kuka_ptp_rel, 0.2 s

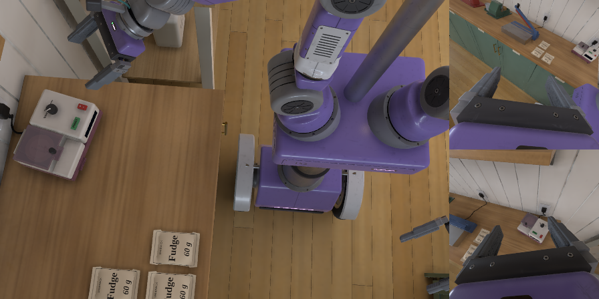R joints 82 -32 -14 129 62 26 93, 58 -589 454, 36 -75 -55, -89 -46 5, 94. L joints 1 2 -10 138 70 42 48, 380 86 341, 41 -77 -49, -88 -48 2, 94. Torso joints 382. Camera 419 -299 1201, -27 -1 -96, -8 100 1

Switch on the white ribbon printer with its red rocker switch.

R: PTP_REL {A1 -2.50, A2 2.21, A3 -2.70, A4 0.26, A5 1.98, A6 0.14, A7 -2.66}
R: GRIP(54.0)
L: PTP_REL {A1 -0.08, A2 -0.03, A3 0.07, A4 0.05, A5 0.07, A6 -0.12, A7 0.01}
